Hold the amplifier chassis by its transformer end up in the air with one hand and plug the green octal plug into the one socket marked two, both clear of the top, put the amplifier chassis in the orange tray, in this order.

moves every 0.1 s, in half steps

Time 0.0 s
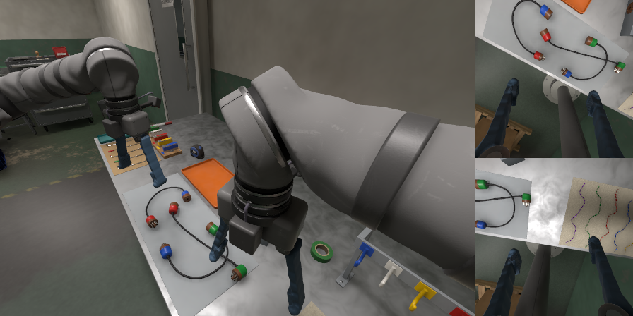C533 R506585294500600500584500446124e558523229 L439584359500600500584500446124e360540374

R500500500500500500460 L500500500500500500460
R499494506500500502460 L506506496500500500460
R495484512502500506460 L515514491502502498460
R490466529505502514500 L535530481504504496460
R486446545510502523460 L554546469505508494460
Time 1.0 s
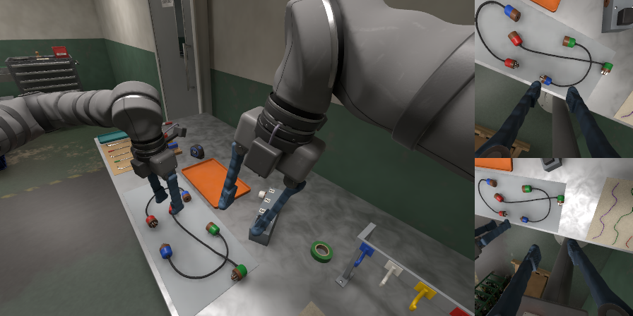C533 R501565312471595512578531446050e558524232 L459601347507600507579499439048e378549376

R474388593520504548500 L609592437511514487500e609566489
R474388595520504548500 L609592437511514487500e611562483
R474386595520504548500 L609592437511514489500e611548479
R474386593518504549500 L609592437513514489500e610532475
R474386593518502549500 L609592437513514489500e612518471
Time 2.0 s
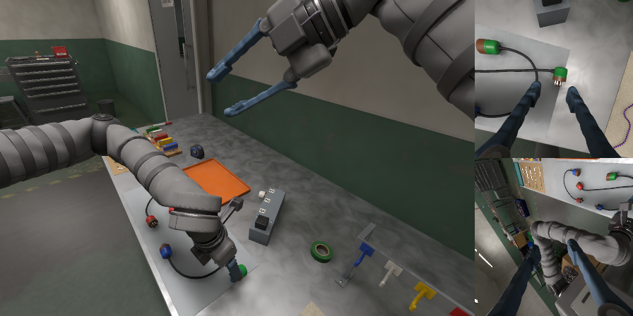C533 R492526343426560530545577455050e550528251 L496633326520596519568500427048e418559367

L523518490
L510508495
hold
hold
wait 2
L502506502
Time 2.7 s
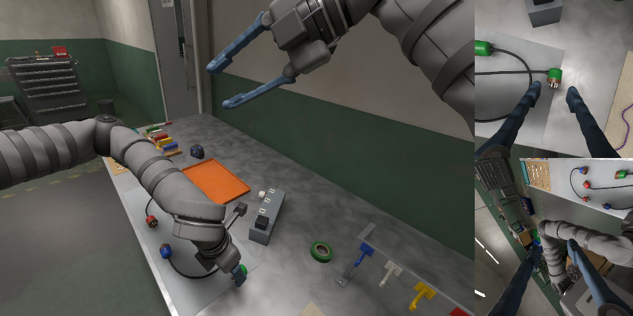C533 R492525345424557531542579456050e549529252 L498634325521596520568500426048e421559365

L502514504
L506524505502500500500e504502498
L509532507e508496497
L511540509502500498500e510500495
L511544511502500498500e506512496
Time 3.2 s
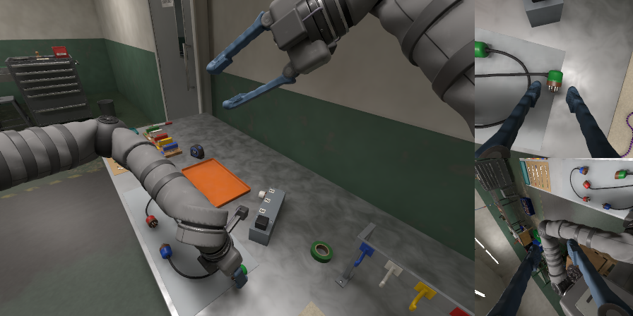C533 R492525345424557531542579456050e549529252 L499639326522595520568500426048e422560365

L509544509
L509538507
L506528505
L504520504
hold
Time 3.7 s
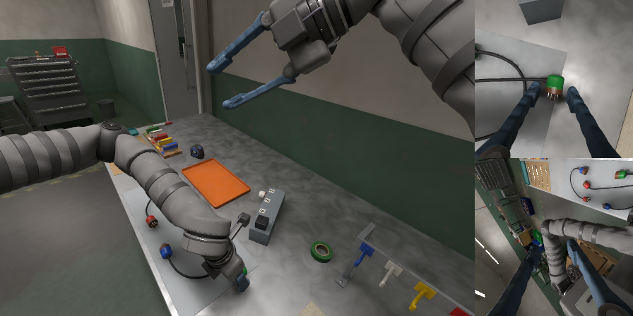C533 R492525345424557531542579456050e549529252 L501645327522595521568500426048e422563364

hold
hold
L500500500500500500460
L500500500500500500460
L500500500500500500460
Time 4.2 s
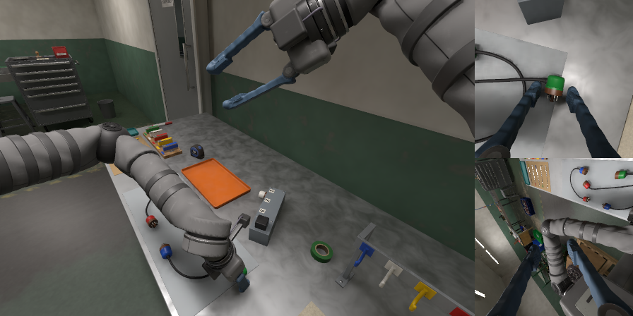C533 R492525345424557531542579456050e549529252 L501646327522595521568500426047e422564364

hold
L500500500500500500469
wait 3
R498502500 L500492500
R496504502 L498484502
R492508503500500502500 L495468508
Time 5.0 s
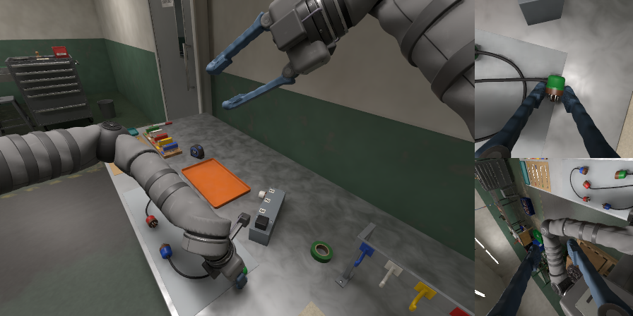C533 R492525345424557531542579456050e549529252 L501645327522595521568500426030e422563364

R490510505500500504500 L487452515
R488512505500500506500 L476434526
R487516507501500508500 L465418537
R483520507501500508500 L452408548
R479522510501500508500 L447402557e425436536
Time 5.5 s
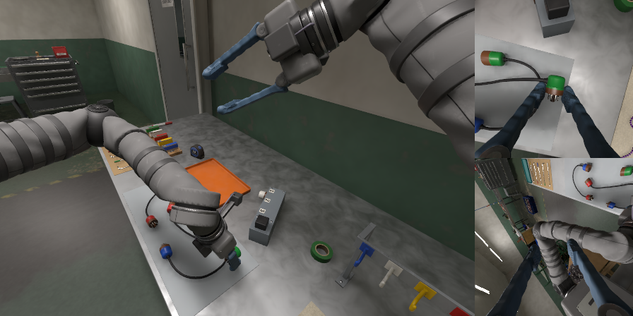C533 R489528346422554531539581457050e550532253 L495631333523595521567500426030e416554368

R475526510499500510500 L443398559e416438533
R473528512499500512500 L441398557498500500500
R471532514499500512500 L442398551494498500500
R471534514501500514500 L442398545492496499500
R469534515501500514500 L445396535488494497500
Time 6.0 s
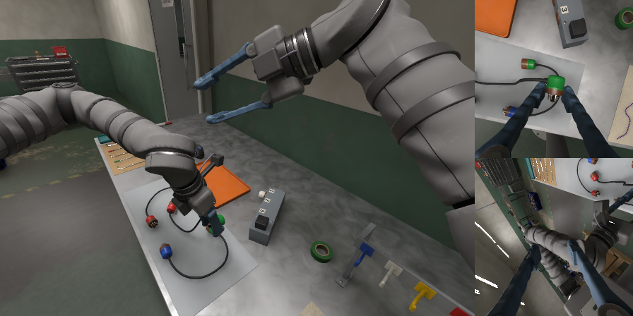C533 R484533348418548531533584457050e550539254 L484612344523595518568497427030e399543374

R469536515501500514500 L446398527486492495500
R467536515501500514500 L448398520481492494500
R467536515501500514500 L449398518481490494500
R469536515501500514500 L449396516479490494500
R469534515501500514500 L449396514479490494500
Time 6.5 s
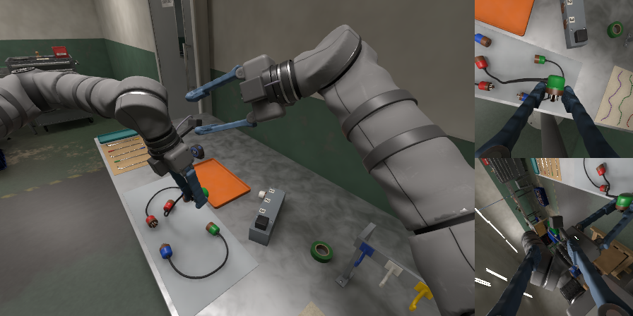C533 R478540351414540532525587457050e549548256 L474592348527596509572486432030e382536376

R469534515501500514500 L451396514479492494500
R469532515499500512500 L449398516479492494500
R473532514499500512500 L449398516477492494500
R475528512499498510500 L449398516477490494500
R479524510501500510500 L449396516478490496500
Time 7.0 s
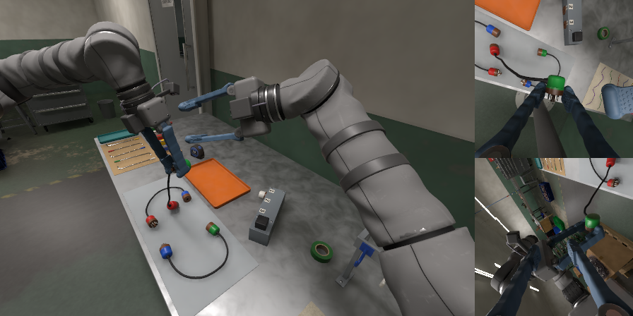C533 R473546354411534531518588457050e546557258 L465573351531595497575473439030e367531374

R481520510501500508500 L451398514480490496500
R485518507501500508500 L453404514480492496500
R487514507 L459414511482494498500
R490512505500500504500 L467432511486494497500
R492510503500500504500 L476450506490496499500
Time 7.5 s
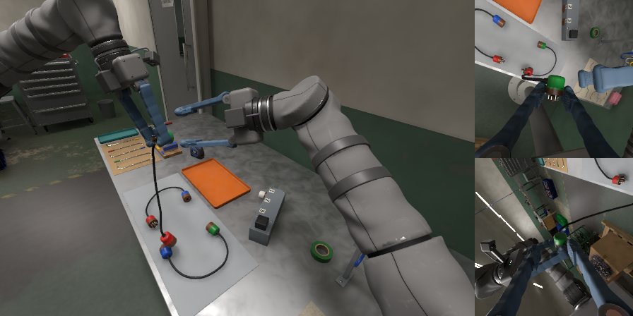C533 R470549355410530531515589457050e545561259 L456556353534593487577465447030e358527372

L484470505
L492484503
hold
hold
hold
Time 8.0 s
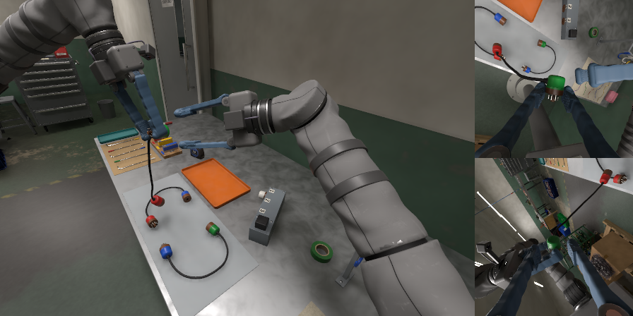C533 R469550355409529531514590458050e545562259 L455553354534593486577463448030e357526371

hold
hold
hold
hold
hold
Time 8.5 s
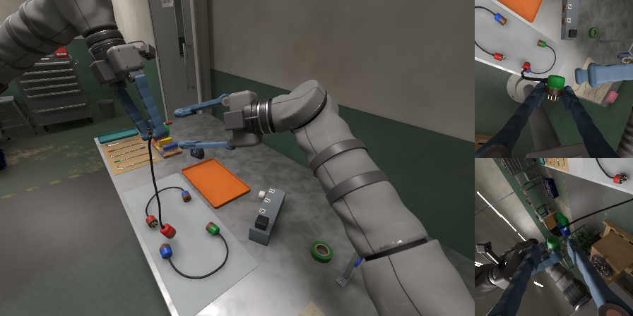C533 R469550355409529531514590458050e545562259 L455553354534593486577463448030e357526371

hold
hold
hold
hold
hold
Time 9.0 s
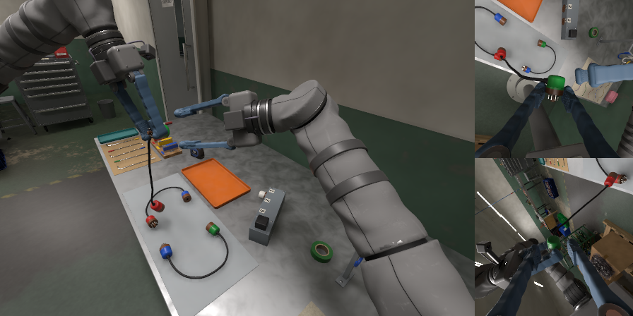C533 R469550355409529531514590458050e545562259 L455553354534593486577464448030e357526371

hold
hold
hold
hold
hold
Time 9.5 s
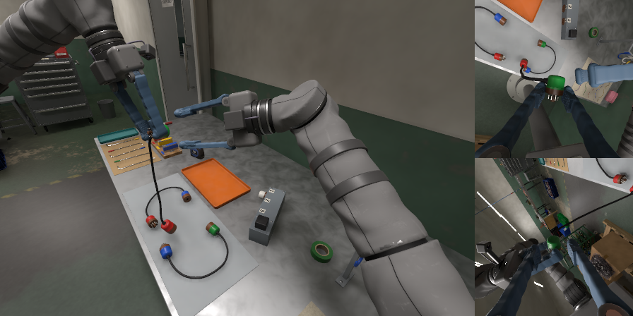C533 R469550355409529531514590458050e545562259 L455553354534593486577463448030e357526371

hold
hold
hold
hold
hold
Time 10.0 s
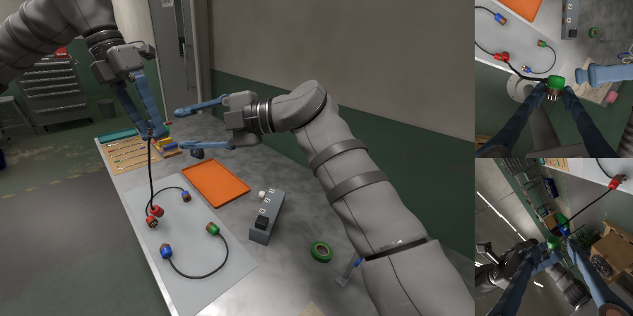C533 R469550355409529531514590458050e545562259 L455553354534593486577464448030e357526371

hold
hold
hold
hold
hold
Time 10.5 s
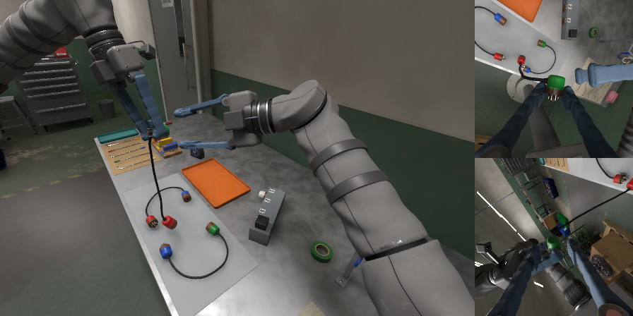C533 R469550355409529531514590458050e545562259 L455553354534593486577464448030e357526371

hold
hold
hold
hold
hold
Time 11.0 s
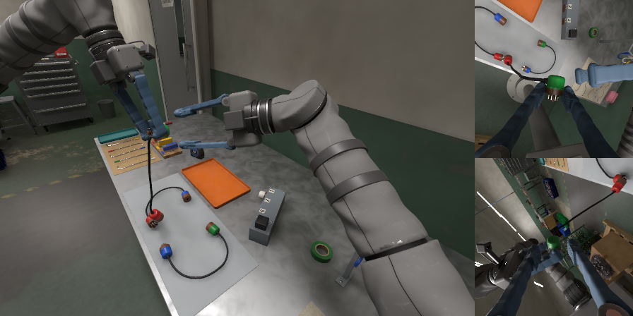C533 R469550355409529531514590458050e545562259 L455553354534593486577464448030e357526371

hold
hold
hold
hold
hold
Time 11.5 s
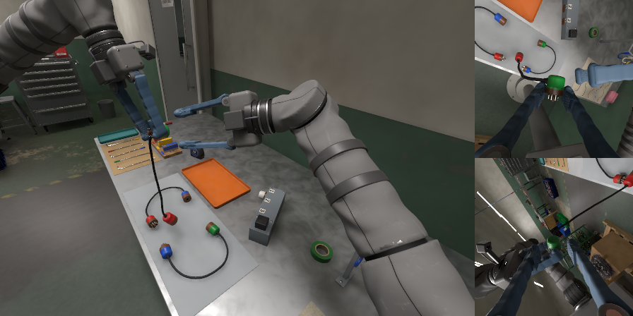C533 R469550355409529531514590458050e545562259 L455553354534593486577464448030e357526371

hold
hold
hold
hold
hold
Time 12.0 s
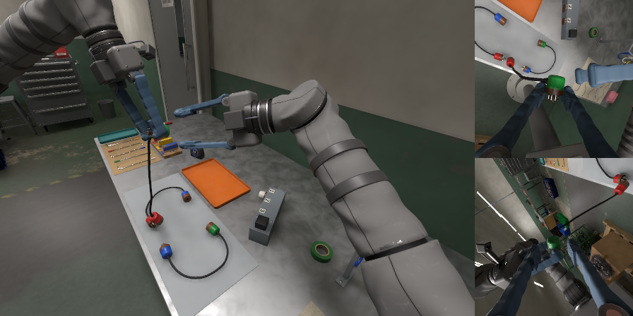C533 R469550355409529531514590458050e545562259 L455553354534593486577464448030e357526371

hold
hold
hold
hold
hold
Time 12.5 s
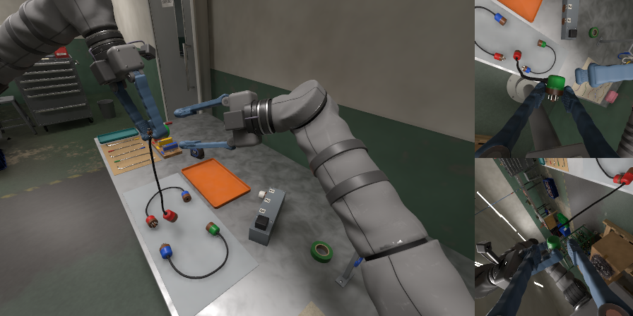C533 R469550355409529531514590458050e545562259 L455553354534593486577464448030e357526371

hold
R494502502
R486504505500500498500
R475506510500502496500
R465510513
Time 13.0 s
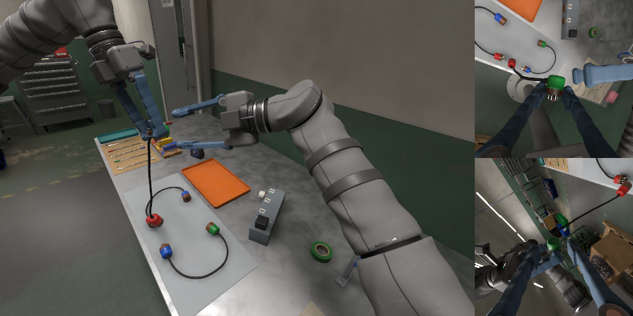C533 R467550356410530532514589457050e544562260 L455553354534593486577464448030e357526371

R457512514500502496500
R453514516
R457514516502502498500
R463512513
R471508510
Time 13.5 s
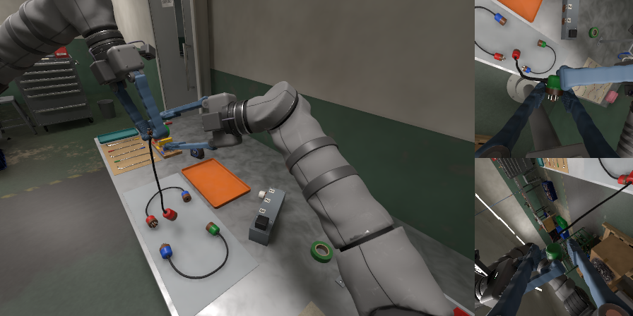C533 R459553359411531533515589458050e541563263 L455553354534593486577464448030e357526371

R479506508
hold
hold
R498502500
R500500500500500500460
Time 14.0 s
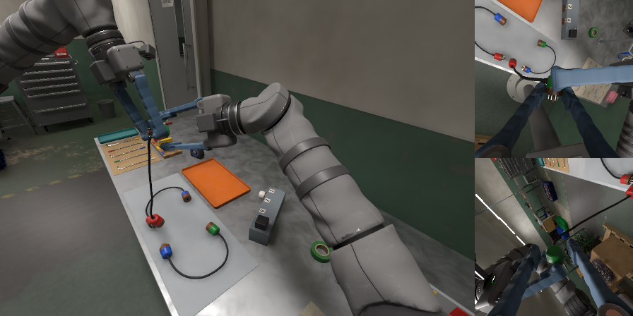C533 R457553360411531533515589458050e540563264 L455553354534593486577464448030e357526371

R500500500500500500460
R500500500500500500460
hold
R500500500500500500460
R500500500498500500470
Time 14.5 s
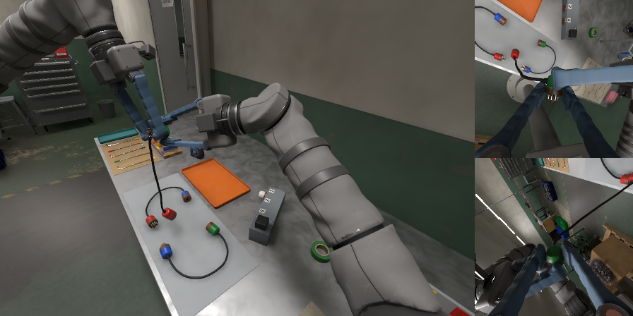C533 R457553360411531533515589458029e540564264 L455553353534593486577463448030e357526371

hold
hold
R500500500500500500500
hold
hold
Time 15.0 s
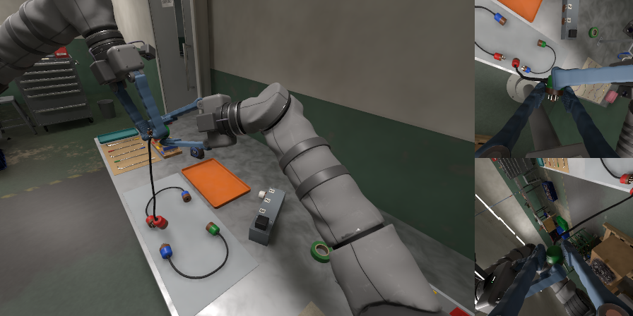C533 R457553360411531533515589458029e540563264 L455553354534593486577463448030e357526371

hold
hold
hold
hold
hold
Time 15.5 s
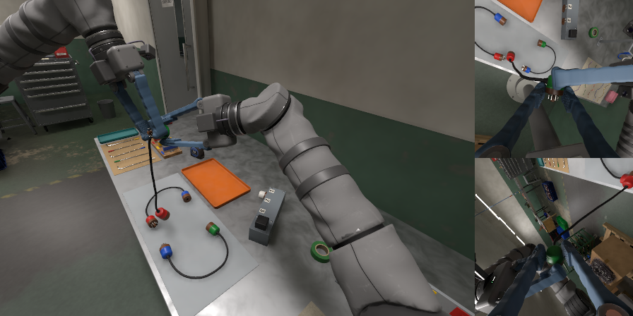C533 R457553360411531533515589458029e540563264 L455553354534593486577463448030e357526371

hold
hold
hold
hold
hold
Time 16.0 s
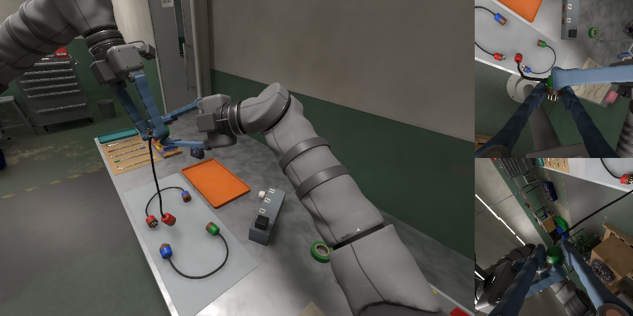C533 R457553360411531533515589458029e540563264 L455553354534593486577463448030e357526371

hold
hold
L500500500500500500518
hold
hold
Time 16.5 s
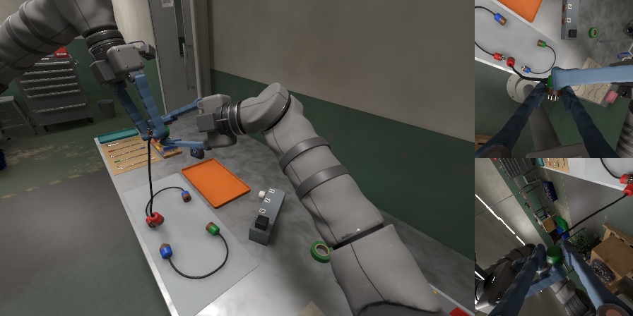C533 R457553360411531533515589458029e540563264 L455553354534593486577463448035e357526371

hold
hold
hold
hold
L496492500
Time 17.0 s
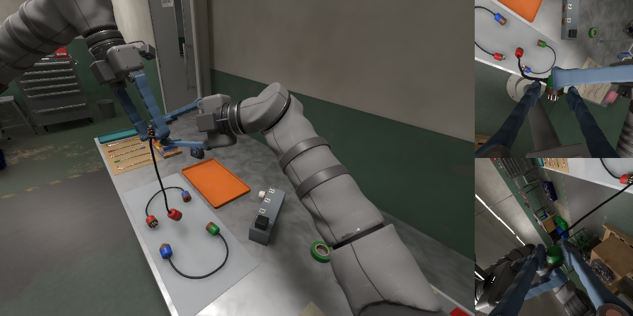C533 R457553360411531533515589458029e540563264 L455553354534593486577463448048e357526371

L492480503
L484460505
L481444510
R500500498 L479438510500496500500
R500500496 L483440511498492502540
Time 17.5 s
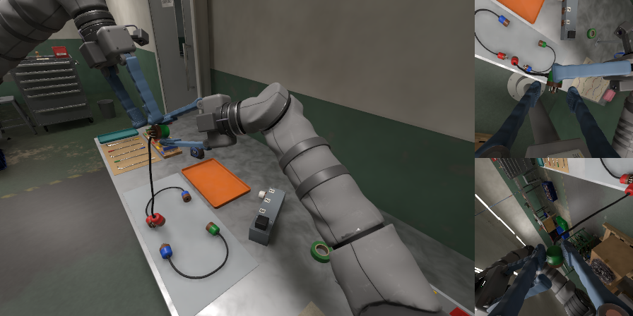C533 R457553360411531533515589458029e540563264 L452545355535593486578463449048e356523370

R505500486 L493462509498484502500
R512500471 L507486507496474504500
R520500448 L520514504496464504500
R528500425 L530534503494456504500
R534498405 L536546503494450504500
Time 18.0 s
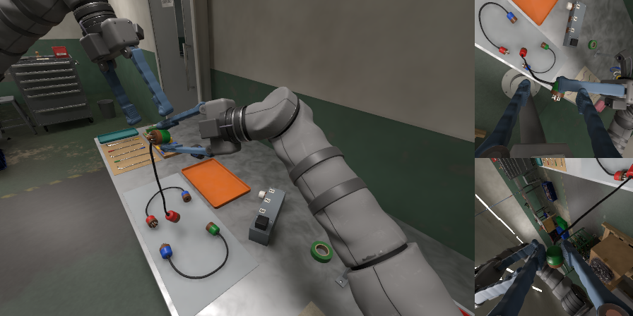C533 R460553352411531534515589458029e544565259 L454545356535593490587464466088e357522370

R541498390 L538550503494448504500
R543500384 L540550503494448502500
R544500380 L540550503494448502500
R542500380 L540552503494448500500
R544500378 L540552503494448500500
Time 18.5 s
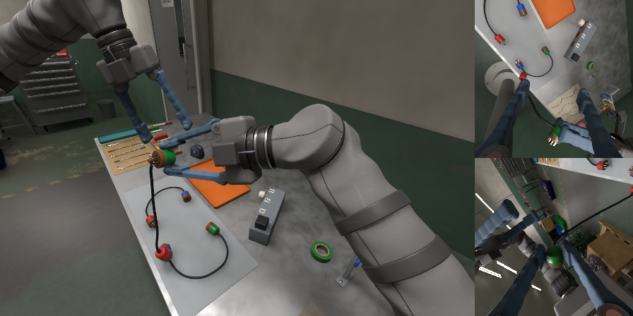C533 R468553330411531534515589458029e554568240 L462554357534594499594466499088e363524372

R544500378 L540552503494446499500
R544500378 L540550503496446498500
R544500380 L540552503496448498500
R542500380 L540550503496448496500
R541500386 L540552503494448497500
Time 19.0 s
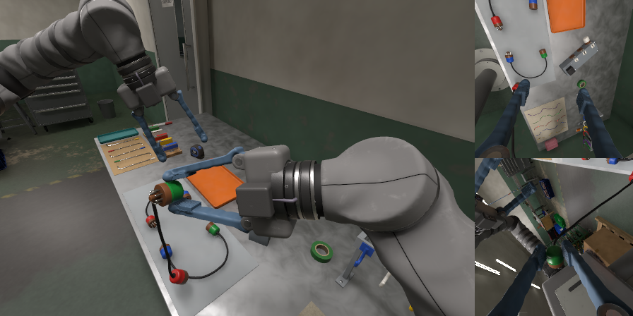C533 R477553307411531534515589458029e559570217 L470564357534594507588465533088e370528374

R537500395 L540552503494448495500
R531500415 L540552503494448495500
R523500436 L541552505495448492500
R515500461 L540550503495448492500
L540550503495448492500
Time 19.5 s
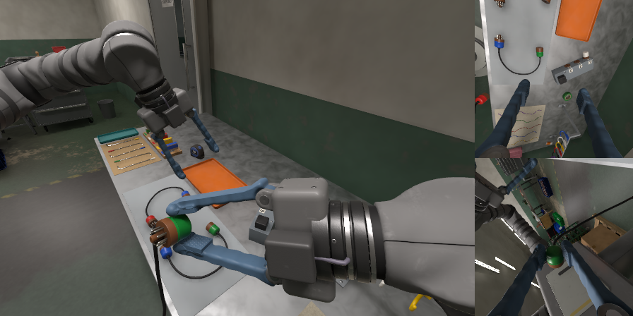C533 R482553293411531533515589458029e560569199 L477574358534593515570464562088e378532375

R503500490 L540550503495448490500
L540552503495448490500
L540552503495448488500
L540552503495448488500
L540552503495450486500
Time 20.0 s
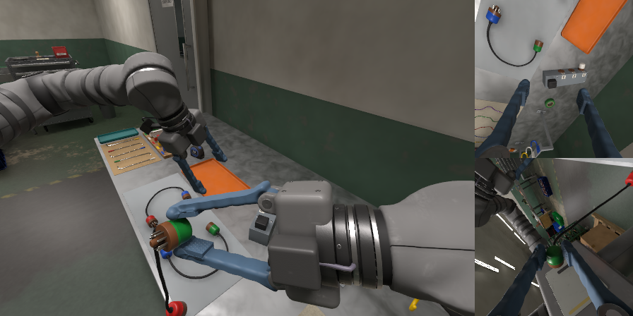C533 R482554292411531533515589458029e560569198 L484583358533592523545463581088e387538376

L540550503495450486500
L540552503495450486500
L540550503495450484500
L540552503497450484500
L540550503497450482500e546516492
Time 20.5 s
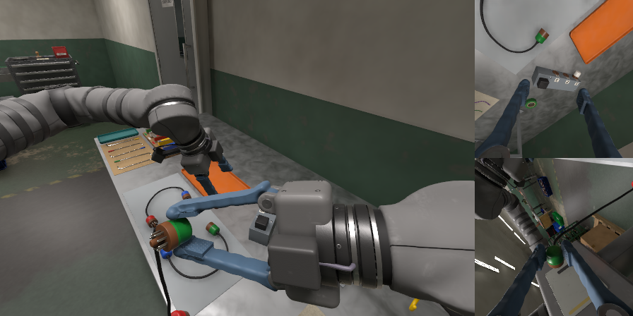C533 R482553292411531533515589458029e560569198 L493593359532589531509464593088e396544375

L540550503497450482500e545498490
L540550503497450482500e545486490
L540550503496450480500e547482488
L540550503496452480500e549482486
L540552503496452478500e551484486
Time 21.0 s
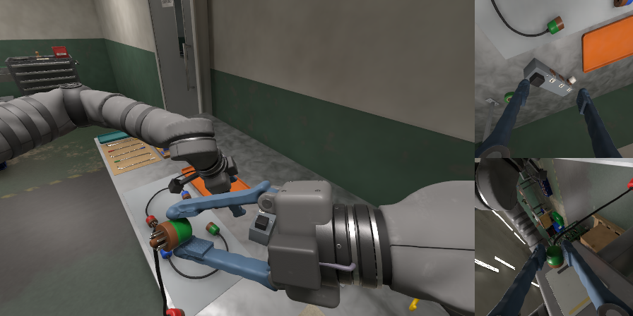C533 R482553292411531533515589458029e560569198 L500602359531587539478467592088e405543373

L538550503496452478500e553484484
L538550503496452478500e555486481
L538550503496452476500e556486477
L540550503496454476500e558488475
L540550503496454474500e560488473
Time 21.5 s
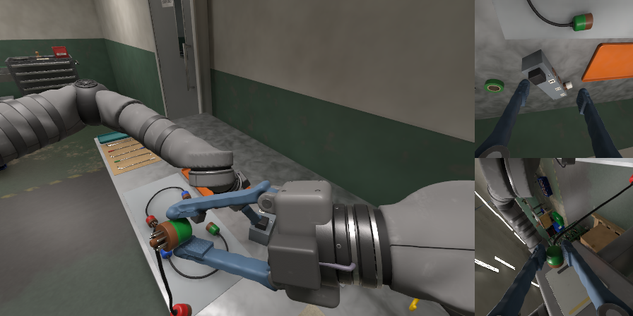C533 R482553292411531533515589458029e560569198 L508613360530583547443476579088e416540369

L540550503496454474500e562490471
L540552503496454474500e563492467
L540550503498454474500e565496464
L538550503498456474500e565498462
L536546501498458474500e561500463
